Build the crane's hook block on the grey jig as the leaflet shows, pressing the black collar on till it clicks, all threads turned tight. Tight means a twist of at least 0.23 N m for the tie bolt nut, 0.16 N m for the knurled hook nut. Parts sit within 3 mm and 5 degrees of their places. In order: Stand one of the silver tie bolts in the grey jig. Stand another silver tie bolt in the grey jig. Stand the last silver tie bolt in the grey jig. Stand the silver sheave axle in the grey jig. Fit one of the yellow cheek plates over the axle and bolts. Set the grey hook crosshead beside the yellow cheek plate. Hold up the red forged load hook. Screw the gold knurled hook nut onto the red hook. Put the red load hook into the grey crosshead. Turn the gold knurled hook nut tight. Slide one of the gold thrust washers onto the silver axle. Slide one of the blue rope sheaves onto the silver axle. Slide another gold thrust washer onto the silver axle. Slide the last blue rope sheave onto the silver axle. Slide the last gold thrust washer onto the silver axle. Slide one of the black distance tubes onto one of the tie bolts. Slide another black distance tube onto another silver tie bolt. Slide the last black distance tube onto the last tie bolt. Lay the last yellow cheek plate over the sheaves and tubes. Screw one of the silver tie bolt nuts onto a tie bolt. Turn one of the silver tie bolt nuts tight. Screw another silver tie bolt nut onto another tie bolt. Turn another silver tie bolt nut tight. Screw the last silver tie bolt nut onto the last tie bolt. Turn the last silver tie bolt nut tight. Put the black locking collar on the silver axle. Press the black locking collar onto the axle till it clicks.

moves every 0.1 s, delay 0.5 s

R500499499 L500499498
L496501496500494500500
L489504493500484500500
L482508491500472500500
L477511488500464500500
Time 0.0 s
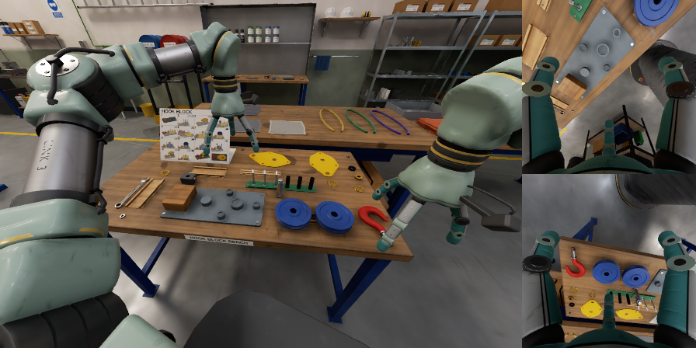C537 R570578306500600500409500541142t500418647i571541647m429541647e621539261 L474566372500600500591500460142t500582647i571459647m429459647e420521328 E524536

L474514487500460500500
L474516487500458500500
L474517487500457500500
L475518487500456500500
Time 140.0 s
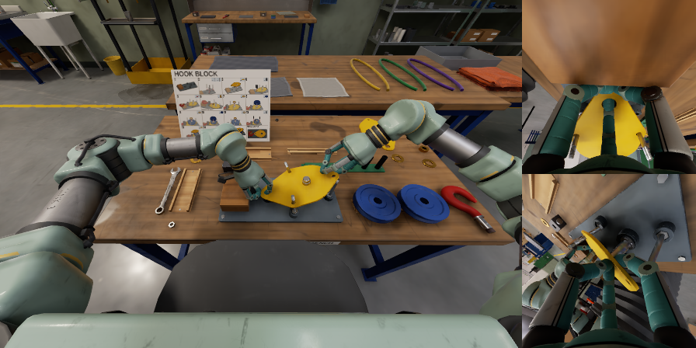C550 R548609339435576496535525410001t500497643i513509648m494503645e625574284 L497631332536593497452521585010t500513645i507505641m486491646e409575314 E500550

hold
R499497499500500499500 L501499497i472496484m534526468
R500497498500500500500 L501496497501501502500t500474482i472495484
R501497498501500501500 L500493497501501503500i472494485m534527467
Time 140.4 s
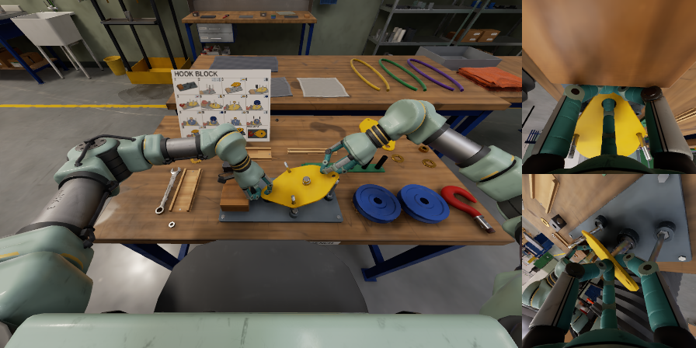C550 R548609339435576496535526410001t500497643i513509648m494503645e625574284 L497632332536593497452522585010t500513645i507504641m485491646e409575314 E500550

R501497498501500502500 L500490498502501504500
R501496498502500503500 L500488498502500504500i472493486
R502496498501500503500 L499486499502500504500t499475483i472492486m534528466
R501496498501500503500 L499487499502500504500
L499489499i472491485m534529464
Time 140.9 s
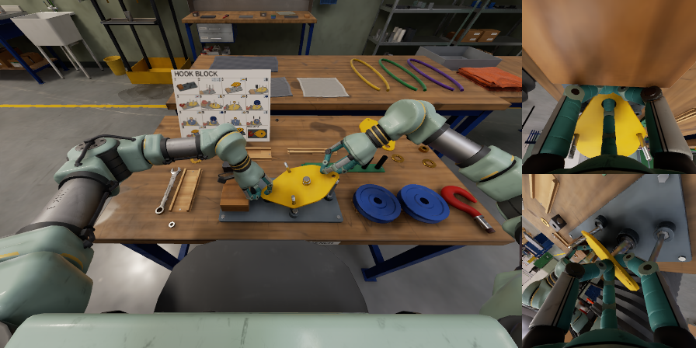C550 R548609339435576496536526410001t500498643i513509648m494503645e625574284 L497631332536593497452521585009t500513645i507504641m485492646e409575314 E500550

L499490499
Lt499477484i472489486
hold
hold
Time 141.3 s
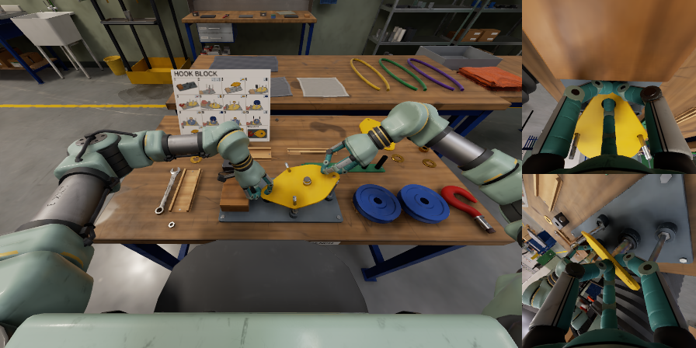C550 R548608339432574497535529411001t500498643i513509648m495504645e626574282 L497630331531595498451518585009t500512645i507503642m484491646e410572315 E500550

hold
R500498498500501500500 L501492499500500501500t499477484i473489487m534530463
R501498498500501502500 L501489500500501502500
R502498498500501503500 L501487500500501504500
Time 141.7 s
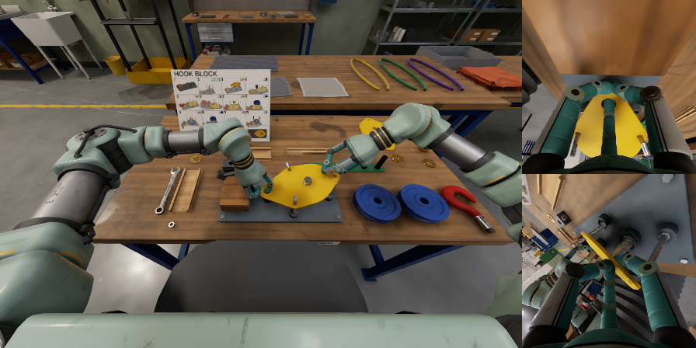C550 R548608339430572498534530411001t500498643i514509648m495504645e626575281 L496628331529596499451516586009t500511644i507502642m484491646e411570316 E500550

R503497498499501504500 L501486500501501504500t499477484i474488488m534530463
R503497499499501504500t500532472 L501486500501500504500
R502498499499501504500 L501485500501500504500
R502498499499501503500 L501486500500500504500t499477484i475488488m534531462
R503498498500501503500 L501486500500500504500t499477484
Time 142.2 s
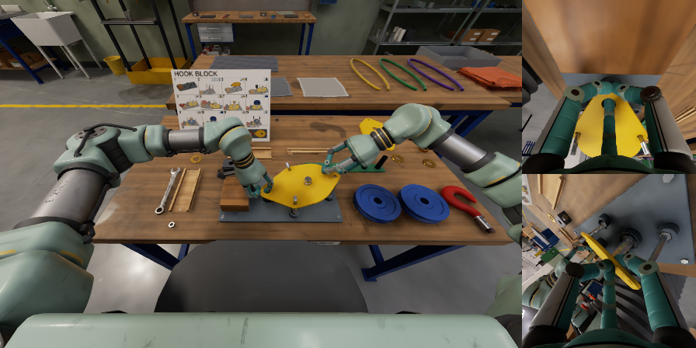C550 R549608339430571498533531411001t500498643i514509648m495504645e627575280 L496627331527596498451516586009t500511644i507502642m484492646e412569316 E500550

R503498498499501503500 L502486500500500504500t499477484i475488489
R503498498499501504500 L502486500500501504500t499477484
R503497498499501504500i454473446 L502486500500501505500t498477484i476488489m534531461
R503498498499501504500 L502486500500501505500t498477484
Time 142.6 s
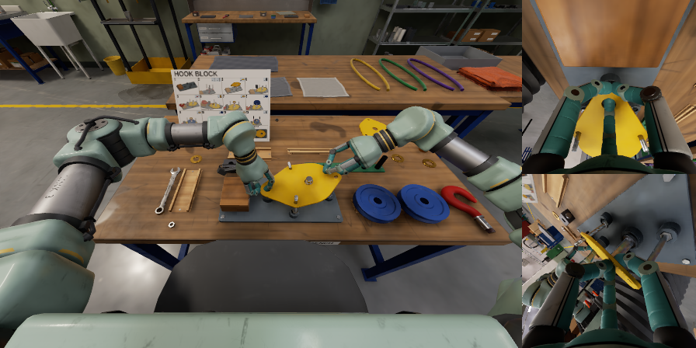C550 R550608339426567498531532410001t500498643i514509648m495504645e628576279 L496625331523597498451513586008t500511644i507502642m484492646e414565318 E500550

R502498498499501503500 L502486500500500504500t498477484
R502498499500500503500 L502486500500500504500t498477484m535531461
R501497498 Lt498477484
Lt498477484i477488490
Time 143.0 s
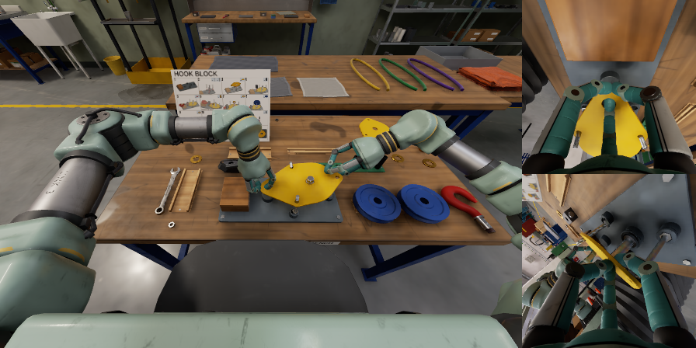C550 R551608339423563499529533410001t500498643i514509648m495504645e628577277 L497622332518598498451511586008t500511644i507502643m484492646e417561319 E500550

Lt498477484
R499497498499501499500 Lt498477484m535530461
L500495499t498477484
Lt498477484
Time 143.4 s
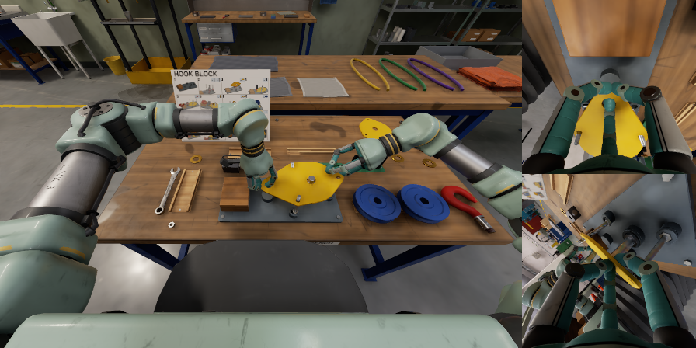C550 R552608339420559499527534410001t500498643i514509648m495505645e629578276 L497619332512599497451509587009t500511644i507501643m484492646e420557320 E500550

Lt498477484
R499498499499500500500 L500494499500500501500t498477484
R499500499499500502500 L500492499500500502500t497477485i478487491
R499501499499500503500 L500490499499499504500t497477485
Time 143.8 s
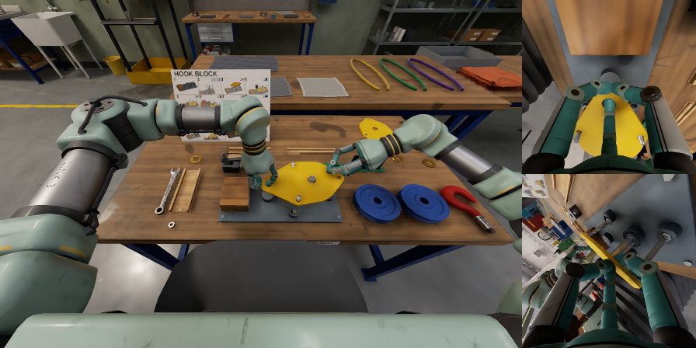C550 R552608339419558499526535410001t500498643i514509648m495505645e629579275 L497618332511599497451508587008t500511644i507501643m484492646e422556320 E500550

R500502499499500504500 L500488499499499505500t497477485
R500503499499500505500 L500488500499499506500t497477485
R500504498498500505500 L500488500499500506500t497477485
R499505498498500506500 L500489500499500506500t497478485
R499506498498501506500 L500489500499500506500t497478485
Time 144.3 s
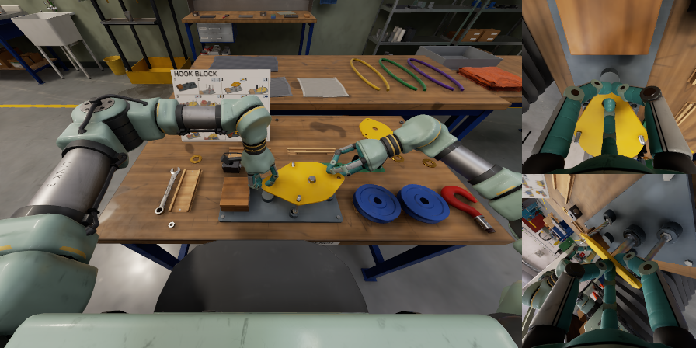C550 R552608339418557499525534410001t500498643i514509648m495505645e629579275 L497618332510599497451508587009t500511644i507501643m484492646e422555320 E500550

R499505499498501505500 L500490499499500505500t497478485
Lt497478485
L500494499500500502500t497478485
R498498498 Lt497478485
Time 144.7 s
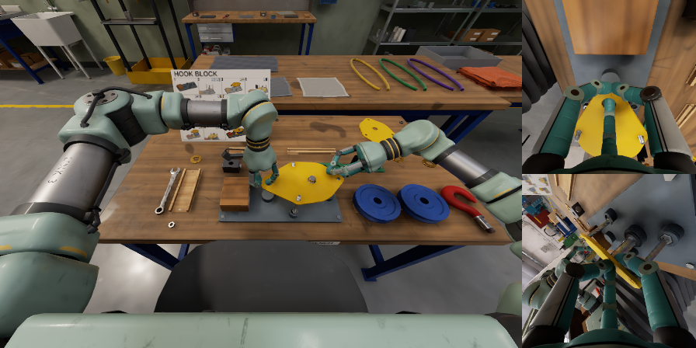C550 R553610339415552498524535409001t500498643i514509648m495505645e629581274 L497615332504600495451506587008t500511644i507501643m484492646e426552321 E500550

Lt497478485
Lt497478485
Lt497478485
R499498498499499499500 Lt497478485
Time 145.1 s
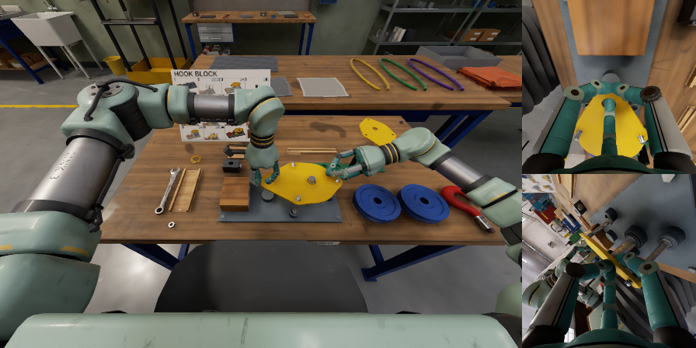C550 R553612339411546498521535409001t500498643i514509648m495505645e628583274 L497614332498600494451504587009t500511644i507501643m484492646e429549322 E500550

R498498499499495498500 L500497500t497478486m536530461
R498500499498490497500 L500498500t497478486
R497500500498486496500 L500499500t497478485
R497501500497484496500 L500500500t497478485
R497501500497483495500 L500500499t497478485
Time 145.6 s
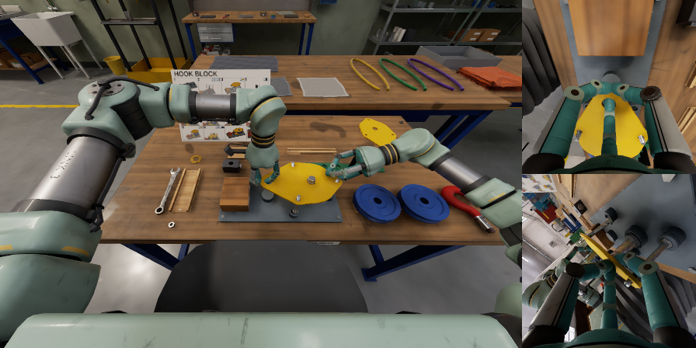C550 R553612339411546498520535409001t500498643i514509648m495505645e628584273 L497614332496600494451504587008t500511644i507501643m484492646e430548322 E500550

R497502499497482495500 L500500499t497478485
R497502499498482495500 L500499499t497478485
R497501499498482495500t500530473 L500499499500500500500t497478486i477488490
R497501499498483495500t500529474i453473445 L500499500t497479486
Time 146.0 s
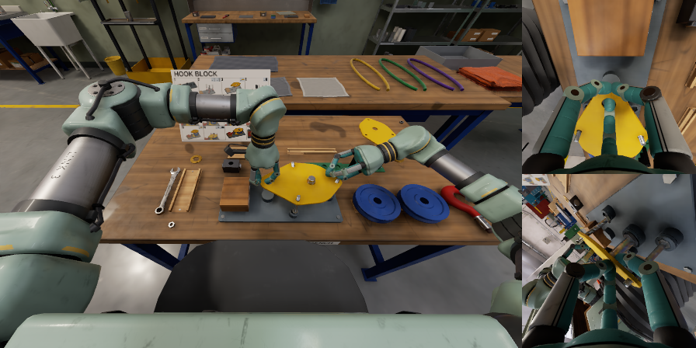C550 R553613339412547491528534410001t500498643i514510648m495505645e626584277 L497614332496600493451504587009t500511644i507501643m484492646e430549322 E500550

R497501500498483495500 L500500500t497479486
R497502500498483495500 L500500500t497479486
R496502500498483496500 L500500499t497479486m536529460
R496503499498482496500 L500501499t497479486
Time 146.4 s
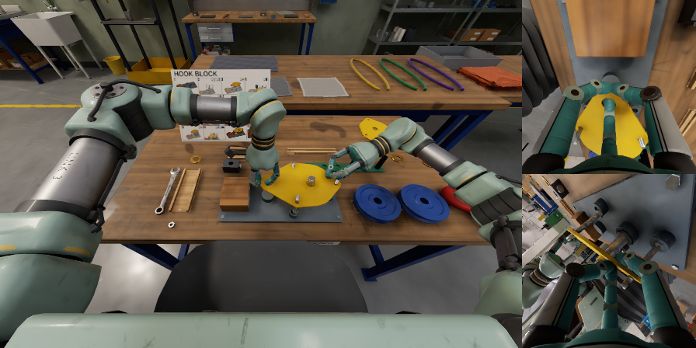C550 R553614339417549474545530416001t500500642i515509649m496507645e620582286 L497615332496600494451504587008t500511644i507501643m484492646e430549322 E500550

R496503499498482496500t500527476 L500501500t497479486
R496504499498482495500 L500501500499500499500t497479486
R497503499499484495500 L500501500t497479486
R497502499500488496500t500526477 Lt497479486
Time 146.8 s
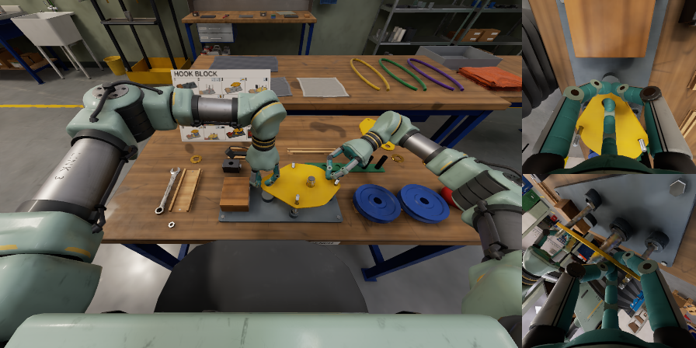C550 R552615339425551458560527425002t500501641i516507649m497508645e614579295 L497616332496600493451504587008t500511644i507501643m484492646e431550322 E500550

Lt497479486
Lt497479486
Lt497480486
Lt497480486
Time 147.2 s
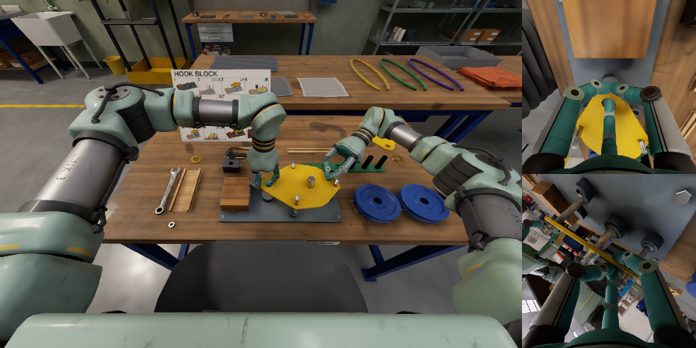C550 R552616339436552444574522436002t500502640i516505648m497508645e605575304 L497618332496600493451504587008t500511644i507501643m484492646e431551322 E500550

Lt497480487i477489489
Lt497480487
Lt497480487
Lt497480487
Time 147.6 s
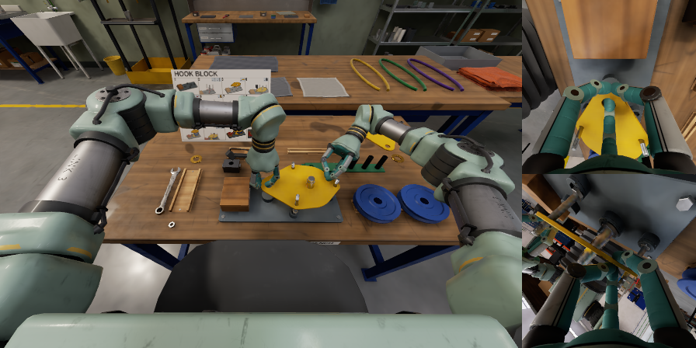C550 R552617339443553437580520444003t500503640i516505648m497508645e600572308 L497618332496600493452505587008t500511644i507501643m484492646e431551322 E500550

R499500497500501499500 Lt497480487
R499499498497505496500 L500497499t497480487
R499499498495509494500 L500496499t497480487
R499499498493512492500 Lt497480487
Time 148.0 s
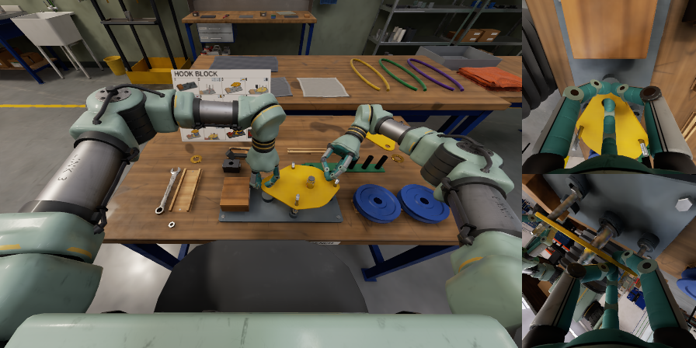C550 R552617339443553437581519444003t500503640i516505648m497508645e600572308 L497618332496600493452505587008t500510644i507501643m484492646e431551322 E500550

R499498498493513492500 Lt497480487
R499498499493514492500 L500496499t497480487
R499497499493514492500i452479447 Lt497480487i476489489
R499497499493514491500 L500495500t497480487
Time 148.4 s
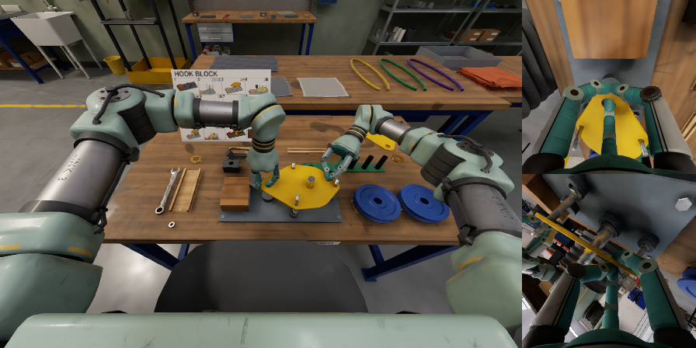C550 R552617339443553437580518443003t500503640i516504648m497509645e600572308 L497618332496600493452505587008t500510644i507501643m484492646e431551322 E500550

R499497500494512492500t500523479 Lt497480488
Lt497481488
Ri455487452 L499497499t497481488i476490489m537529460
Rt500521481 Lt497481488
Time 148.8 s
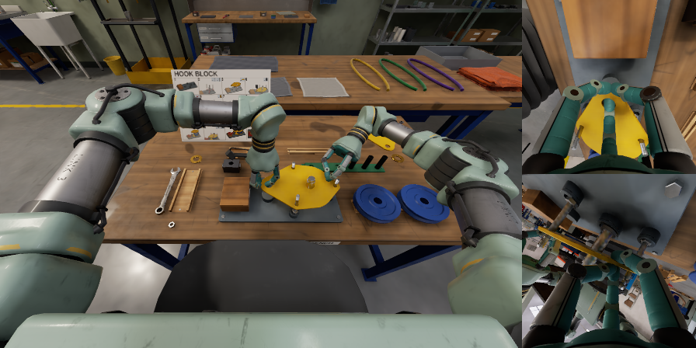C550 R552617339439553441572506431004t500504639i516502648m498510645e603574306 L497618332496600493452505587008t500510644i507500643m484492646e431551322 E500550

Rt500520481 Lt497481488
Lt497481488
Lt497481488
Rt500518482i456490453m534465451 Lt497481488
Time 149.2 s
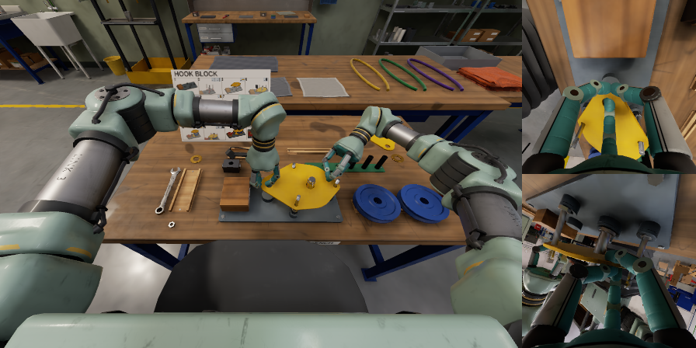C550 R552617340436554445563494422007t500507638i513494645m500514644e605575304 L497617333496600493452505587008t500510644i507500643m483491647e431551322 E500550

R497498497t500512487i461493463m528468462 Lt497481488
R496498497t500489502i481502486m508480486 Lt497481488i476490488
R495497497500498500500t500464509i508519501m479497502 Lt497481488
R493497498t500461510i516525503m471503504 Lt497481488
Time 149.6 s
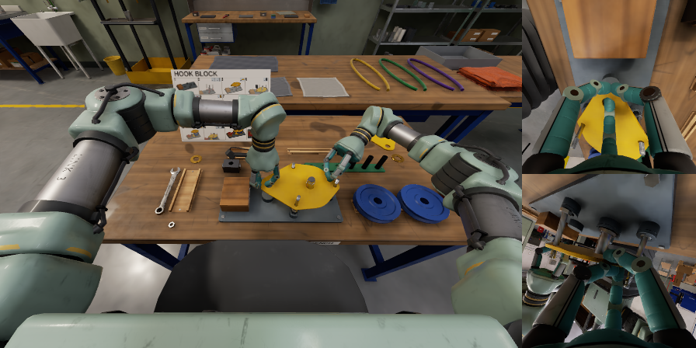C550 R552617340436554446561494421011t500508638i514491644m502516644e606575303 L497618332496600492452505587008t500510644i507500643m483492647e431551322 E500550

R495496498t500463506i514527502 Lt497481488
R496496497500499500500t500467505i476502494m510490496 Lt497482489
R497497497t500478504i449483475m537475477 Lt497482489
R496497497500499499500t500501501i437476457m546471460 Lt497482489
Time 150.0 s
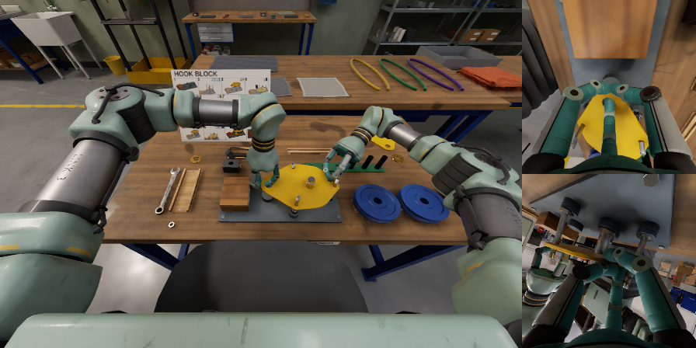C550 R552617340436554446561495421008t500504638i516491644m501514642e606575303 L497618332496600492452505587008t500510644i507500643m483492647e431551322 E500550

R493496497t500502500i444481463m526484476 Lt500479485i471513473m536520470
R492496497499499498500t500496501i456488473m499500503
R492497496t500488502i470493484m481510523
R491497496498498498500t500480502i479497491m478512522
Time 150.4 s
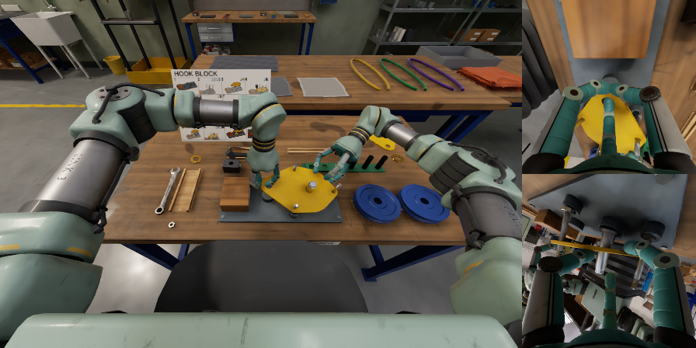C550 R550617339436554445563495423044t500465647i537508648m486510645e605575303 L497618332496600492452505587008t500510644i508500643m484491647e431551322 E500550

Rt500474500i486502496m481511514
R489498495t500486501i477496489m489506509
R489497496t500508499i461486471m504497497
R489497495499498499500t500538494i450478450m517488482 L502495498501501499500i476511478
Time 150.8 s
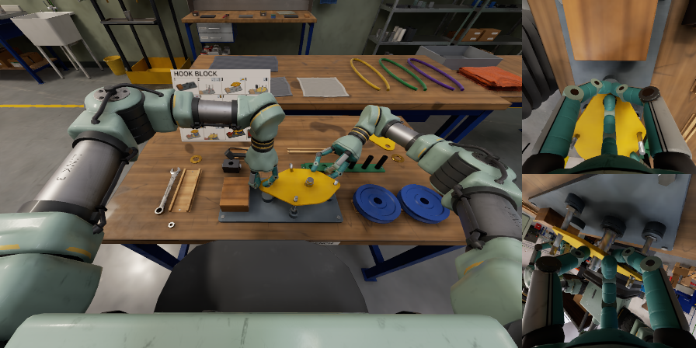C550 R550616340436554445564497423035t500460649i519501645m516491624e605575303 L496618332495600492451505587007t500510644i508502643m486493646e430551322 E500550

R492497496t500537493i457481456m518490481 L500499498t500476484i479512480m527522472
R494496497t500526489i466483467m517494490
Rt500494502i521516516m463524533 Lt500502504i507496508m497505503
Rt500487503i540524521m446532535
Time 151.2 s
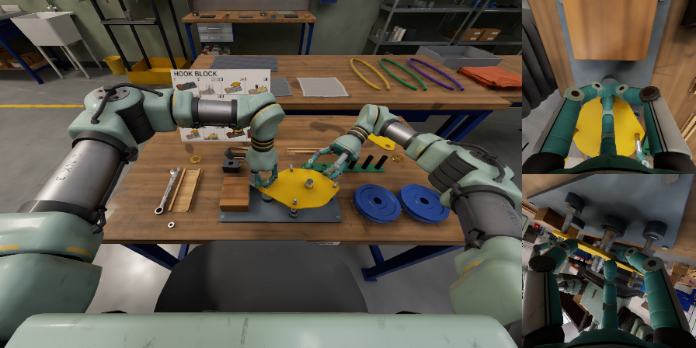C550 R549616340437554444564496424043t500441650i521506648m507498632e604575304 L496618332496600492450505587000t500510644i501500640m492490645e430551321 E500550

Rt500485504i544522519m447533529 Lt500500502i505497506m498506502
Rt500489501i547515514m460526517 Lt500494500i500499503m503506500
Rt500490501i549512512m469522513
R493503493501498500500t500495499i553511510m468523513 Lt500494499m504503499
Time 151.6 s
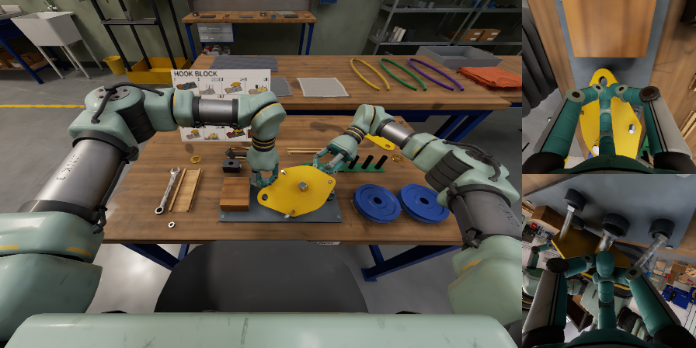C550 R547616339438554443566495425032t500482642i481492624m526479612e603575305 L497617332496600493451504587000t500509643i500500639m496490644e431551322 E500550

Rt500501497i555510509m482516506 Lt500493496i491505495m510506494
Rt500504497i556508508m499505501 Lt500494497i493504496m508505496
Rt500504498i558508507m505499499
R499499499500500500500t500504499i560507506m505497499
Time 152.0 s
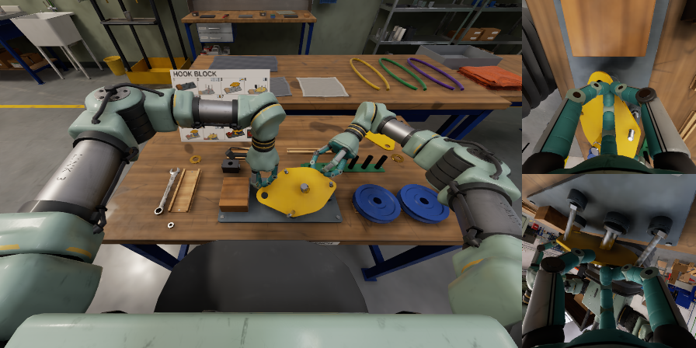C550 R547614340438554443565494424020t500467646i498514636m492500636e602574305 L497618332496600493451504587001t500509647i506497647m493495648e430551322 E500550

Rt500504500i562506506
Rt500504501i563505505 Lt500495497m505503497
Ri559502502 Li494503496m505503497
Rt500500503i534501496
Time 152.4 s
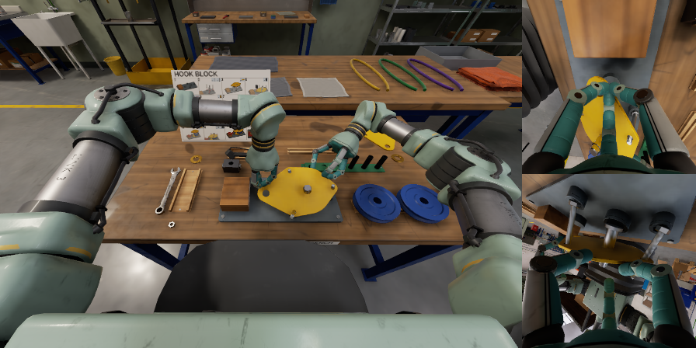C550 R547613340439554443564493424047t500466643i509521638m467519647e603573306 L497617333496600493451504587000t500508647i506497647m494497647e431551322 E500550

Rt500497503i491495501
R500501497502499502500i466491503
R498507495503498503500i463492502
R497511494504497503500i474496499
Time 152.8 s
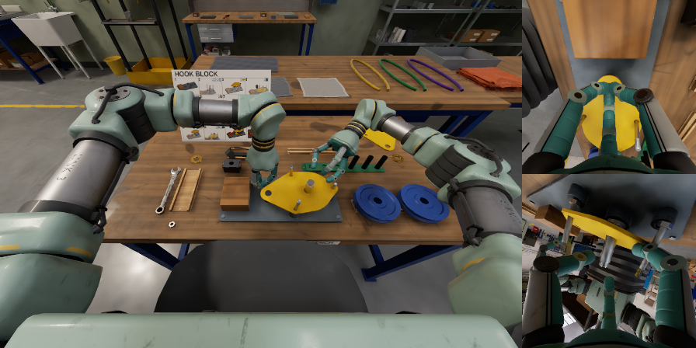C550 R547612341439555443564491424063t500470643i550521648m471517647e603573307 L497618333496600493451505587000t500508647i506497647m494497648e431551322 E500550

R497510495i486500499
Lm505504497
R499501498501500501500
Li495503497
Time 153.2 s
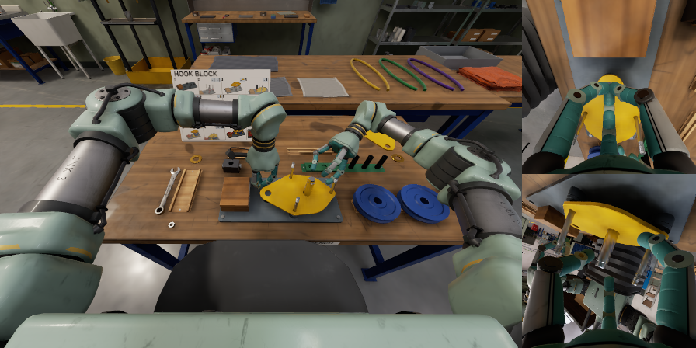C550 R548614340438554443565493424062t500468646i548518648m471517647e603573306 L497618333496600493451504587000t500508647i506497647m494497647e431551322 E500550

hold
L499498499
L500491499500501500500t500499498i499501498m501501497
L502482500501503500500t500507499i507497499m493497499
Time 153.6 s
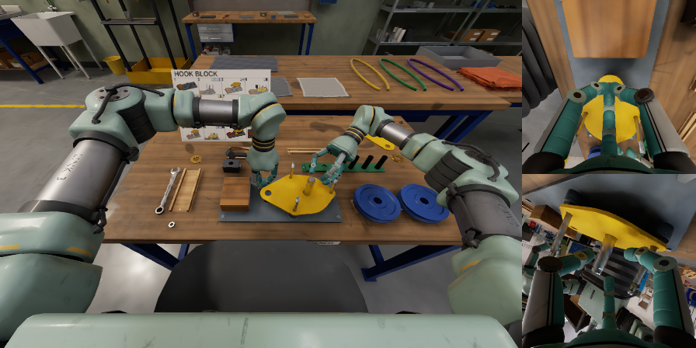C550 R547617339438554443567497425050t500467646i529516647m471517647e603575305 L497618333496600493451504587000t500508647i506497647m494497647e431551322 E500550

L510473505502509499500t500513500i513493500m487493500
L520468510504515498500t500513500i513492500m487493500
L533468517505522498500
L544471523506526497500t500503500i504497500m496497500
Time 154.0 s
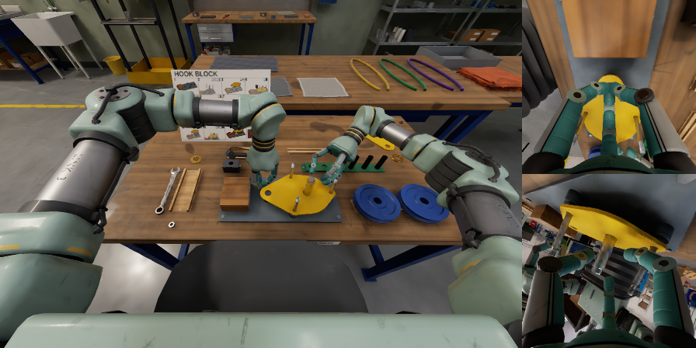C550 R547617339438554443566498425050t500467646i529516647m471517647e603576305 L497617333496600493451504587000t500508647i506497647m493497647e431551322 E500550

L550479527506528497500
L552486528506528496500m500499500
L545495524505524496500
L535502519504520497500t500499500i499500500m501500500
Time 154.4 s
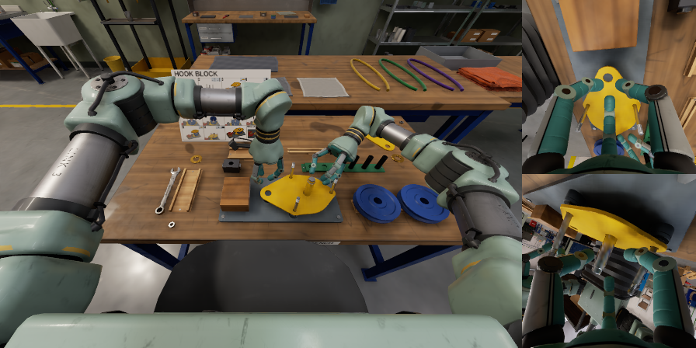C550 R547617339438554443566498425050t500467646i529516647m471517647e604576305 L501610335497600495460503592025t500521646i518491646m482491646e434546322 E500550

L522504511503513498500
L511503505
hold
hold
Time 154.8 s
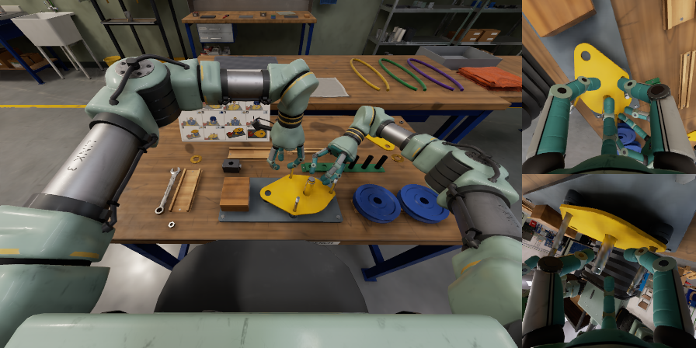C550 R547617339438554443566498425050t500467646i529516647m471517647e603576305 L516604344499600502489498599030t500523647i520489646m480489646e447540321 E500550

hold
L499509499
L498519499
L498524499
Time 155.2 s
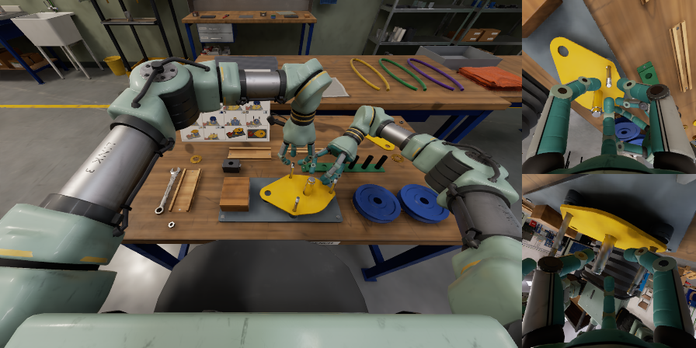C550 R547617339438554443566498425050t500467646i529516647m471517647e603576305 L524605348502600505503495600028t500522647i519489646m481489646e456541321 E500550

L498521499
L498513499
hold
hold
Lt500496500i498501500m503502500
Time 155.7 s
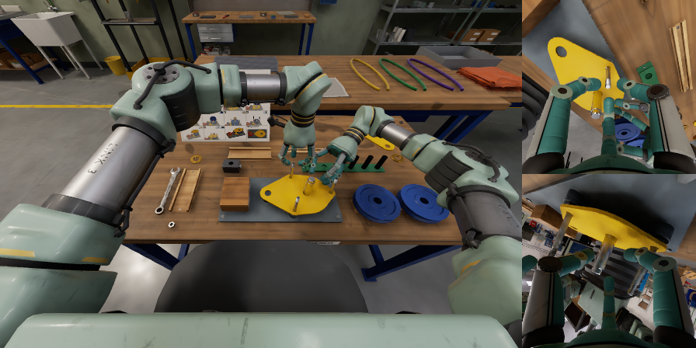C550 R547617339438554443566498425050t500467646i529516647m471517647e603576305 L524607348502600505503495600028t500522646i519489646m481489646e457542321 E500550

Lt500489500i491505500m510506500
hold
Lt500498499i497502499m503502499
Lt500493497i491505496m509505495
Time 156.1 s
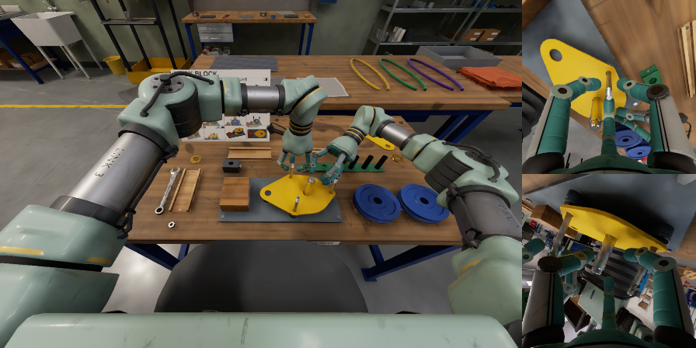C550 R547617339438554443566498425050t500467646i529516647m471517647e603576305 L524613348502600505503495600028t500522646i519489646m481489646e456546321 E500550

Lt500488494i486508492m515508491
Lt500485493i484509490m517510489
Lt500491496i490505495m512507494
Lt500492496
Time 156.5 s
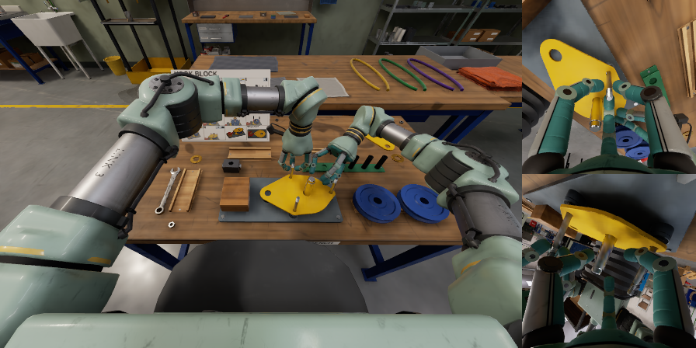C550 R547617339438554443566498425050t500467646i529516647m471517647e603576305 L524613348502600505503495600012t500513647i513492646m488493647e456546322 E500550

hold
Li490506494
hold
hold
L499499499499517500500
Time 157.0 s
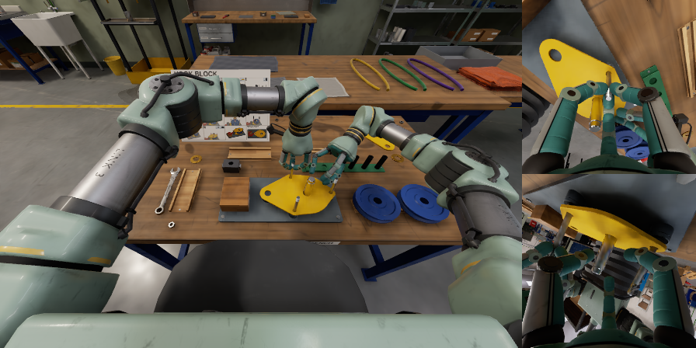C550 R547617339438554443566498425050t500467646i529516647m471517647e603576305 L524613348502600505503495600005t500510645i509495645m491494645e456546321 E500550

L499500500499533500500
L499501500499545501500
L500502500499549501500
L500502500499551502500t500491496m514506492
L500503500499552502500t500490495i490509493m516506490
L500504501499552503500t500488494i488511492m518506489
L499504500499548503500t500488493i488512490m519506488
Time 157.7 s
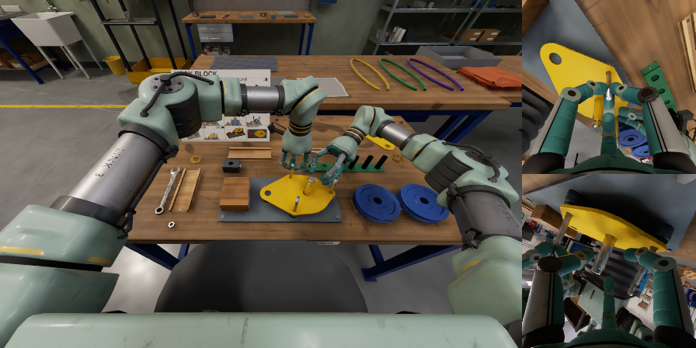C550 R547617339438554443566498425050t500467646i529516647m471517647e603576305 L524613348502600504516496599005t500510645i508494645m490495646e456546322 E500550

L499504500500535502500i489513491m520504489
L499504499500520501500i491515491
hold
L498503500500503500500i492517492m520501490
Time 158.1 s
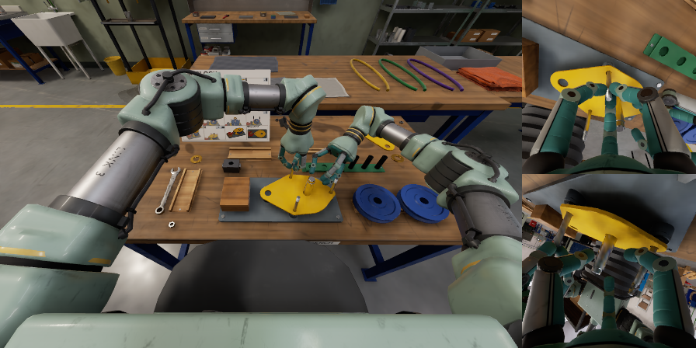C550 R547617339438554443566498425050t500467646i529516647m471517647e603576305 L524613349502600501564497577004t500509645i507493644m489497645e458544321 E500550

L498503500
Lt499489494i492518492m520500490
Lt499489494i493519491m521500490
L498502499
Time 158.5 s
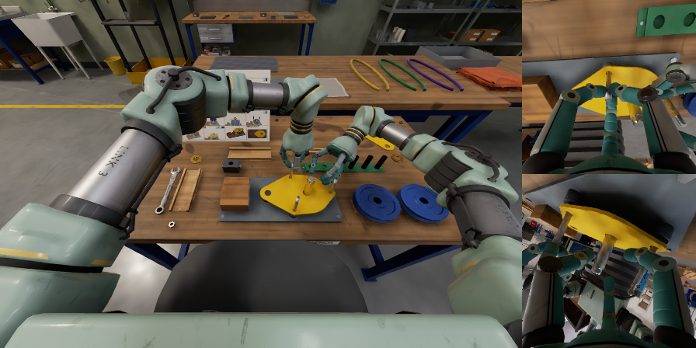C550 R547617339438554443566498425050t500467646i529516647m471517647e603576305 L524614349500600500590500543004t500509645i505491644m489499645e460543321 E500550

L498500499t499488494i493520491m521499490
L498497499
L498495500t499488493i493520491m521497490
L498494499
